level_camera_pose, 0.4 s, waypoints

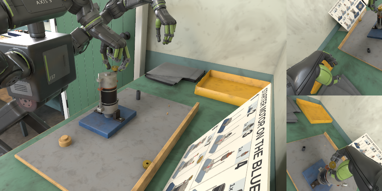R -85 220 634, -1 100 1, 99 1 -11, 25, tips 15 27 124, 24 68 126, 7 67 125, -10 42 58, -22 41 52. L 100 188 945, 0 100 0, -56 0 83, 33, tips 15 -23 125, 24 -70 125, 6 -71 125, -10 -40 66, -22 -39 59. Base. Camera 427, 2 46 89, 100 -5 0
R479555408499600501599501489025t500500500i500500500m500500500r500500500l500500500 L525547486500600500444500583033t500500500i500500500m500500500r500500500l500500500 B500500500

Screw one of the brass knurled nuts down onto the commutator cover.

R479555408499600500577501564027t500498500m500501500r500499507l500499505 L525547486500600500444500583032r500499499l500500499
